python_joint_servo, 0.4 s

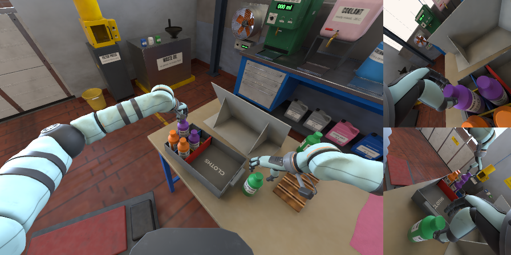R joints 17 84 -36 134 80 -48 18, 326 -247 1011, 0 0 -100, 64 76 0, 46, tips 12 10 104, 18 69 105, 3 69 105. L joints 66 33 -59 82 70 -72 56, 575 43 1043, 2 -1 -100, -90 44 -2, 21, tips 13 -22 104, 19 -57 105, 3 -55 104. Torso joints 370. Base. Head 0 45. Camera 87 -1 1503, 69 0 -72, 0 -100 0
right.servo_j([0.292, 1.474, -0.635, 2.340, 1.404, -0.832, 0.306])
right.gripper.move(0.046)
right.move_thumb(0.012, 0.010, 0.104)
right.move_index(0.018, 0.069, 0.105)
right.move_middle(0.003, 0.069, 0.105)
left.servo_j([1.154, 0.583, -1.036, 1.439, 1.217, -1.255, 0.981])
left.gripper.move(0.021)
left.move_thumb(0.013, -0.022, 0.104)
left.move_index(0.019, -0.057, 0.105)
left.move_middle(0.003, -0.055, 0.104)
torso.move(0.370)
base.move(0.000, 0.000, 0.000)
head.move(0.002, 0.785)

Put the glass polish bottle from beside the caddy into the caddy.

right.servo_j([0.284, 1.464, -0.640, 2.335, 1.388, -0.829, 0.305])
right.move_thumb(0.013, 0.010, 0.104)
right.move_middle(0.003, 0.070, 0.105)
left.servo_j([1.139, 0.575, -1.042, 1.431, 1.194, -1.236, 0.976])
left.gripper.move(0.006)
left.move_thumb(0.016, -0.046, 0.096)
left.move_index(0.017, -0.039, 0.099)
left.move_middle(0.004, -0.050, 0.102)
